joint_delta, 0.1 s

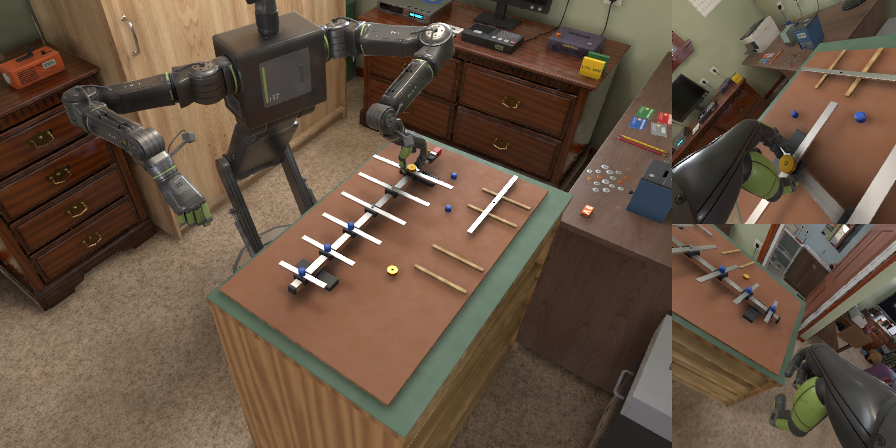R joints 88 107 -85 124 90 -56 3, 350 -419 1013, 0 0 -100, 97 26 0, 15, tips 18 26 107, 17 68 107, 6 43 74, -10 40 66, -21 39 60. L joints 101 33 -113 110 81 -105 162, 429 212 945, 1 -1 -100, -7 -100 1, 32, tips 15 -23 125, 23 -71 125, 6 -70 125, -10 -41 65, -22 -39 59. Torso joints 434. Base. Camera 1346 -650 1926, -60 39 -70, 56 83 -3

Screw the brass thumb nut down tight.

R500500499498501501498501t500500501i500500500m500500500r500500499l501500500 L500499500500498501495490t500494500i500505500m500505500r500500500l501500500 B500500500
